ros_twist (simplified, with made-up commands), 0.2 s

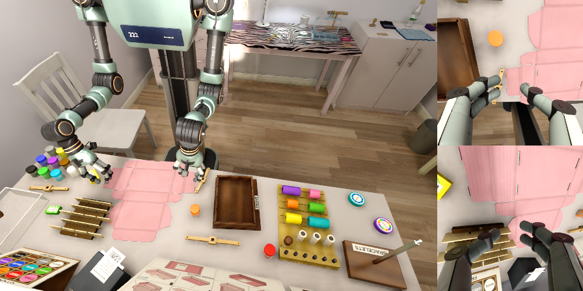R 527 -143 109, 16 36 -92, -17 93 34, 30, tips 0 -24 146, 12 23 147, -12 23 147. L 478 200 153, 0 -9 -100, 0 -100 9, 30, tips 0 24 146, 12 -23 147, -12 -23 147. Base. Camera 905 373 817, -66 -10 -74, -16 99 1

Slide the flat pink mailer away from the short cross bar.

right_twist: {linear: {x: 0.000, y: 0.000, z: 0.000}, angular: {x: 0.00, y: 0.00, z: 0.00}}
right_gripper: {position: 0.030}
right_thumb: {thumb_x: 0.000, thumb_y: 0.000, thumb_z: 0.000}
right_index: {index_x: 0.000, index_y: 0.000, index_z: 0.000}
right_middle: {middle_x: 0.000, middle_y: 0.000, middle_z: 0.000}
left_twist: {linear: {x: 0.000, y: 0.000, z: 0.000}, angular: {x: 0.00, y: 0.00, z: 0.00}}
left_gripper: {position: 0.030}
left_thumb: {thumb_x: 0.000, thumb_y: 0.000, thumb_z: 0.000}
left_index: {index_x: 0.000, index_y: 0.000, index_z: 0.000}
left_middle: {middle_x: 0.000, middle_y: 0.000, middle_z: 0.000}
cmd_vel: {linear: {x: 0.000, y: 0.000}, angular: {z: 0.00}}
